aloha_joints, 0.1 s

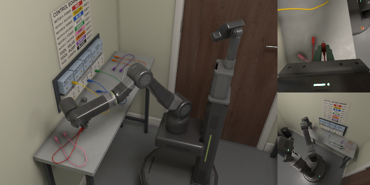R joints -51 49 49 -14 103 146, 506 369 89, -4 -43 -90, -99 10 -1, 13. Torso joints 274. Base. Camera -84 1382 1177, 22 -77 -60, -96 -29 1
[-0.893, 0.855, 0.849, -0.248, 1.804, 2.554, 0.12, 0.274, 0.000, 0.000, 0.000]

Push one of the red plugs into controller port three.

[-0.927, 0.811, 0.808, -0.346, 1.799, 2.315, 0.00, 0.274, 0.000, 0.000, 0.000]
